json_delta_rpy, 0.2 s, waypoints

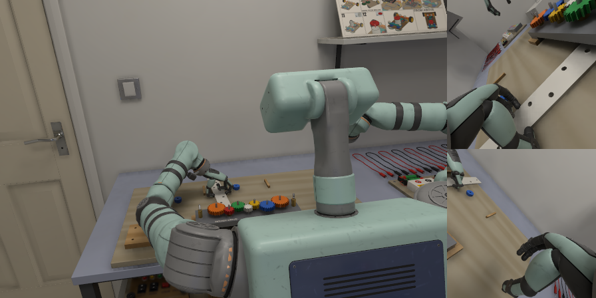R 499 -193 989, 0 0 -100, 100 -1 0, 46, tips 13 10 105, 20 69 105, 6 69 106. L 651 139 837, -3 -3 -100, -8 100 -3, 23, tips 14 -14 91, 14 -61 91, 5 -37 57. Base. Camera -299 228 1382, 93 -11 -36, -14 -99 -6

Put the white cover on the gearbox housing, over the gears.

{"right": {"position": {"x": 0.3, "y": -0.4, "z": 0.0}, "thumb": {"thumb_x": 0.2, "thumb_y": 0.3, "thumb_z": 0.0}, "index": {"index_x": 0.0, "index_y": 0.2, "index_z": 0.0}, "middle": {"middle_x": -0.1, "middle_y": 0.5, "middle_z": 0.0}}, "left": {"position": {"x": 14.9, "y": -2.3, "z": 6.0}, "rotation": {"roll": -0.1, "pitch": 1.6, "yaw": 0.0}, "grip": 0.10, "thumb": {"thumb_x": 0.3, "thumb_y": -10.4, "thumb_z": -2.8}, "index": {"index_x": 1.8, "index_y": 11.2, "index_z": -4.1}, "middle": {"middle_x": 0.0, "middle_y": 0.0, "middle_z": -2.3}}, "base": {"forward": 0.0, "left": -0.1, "turn_left": 0.0}}
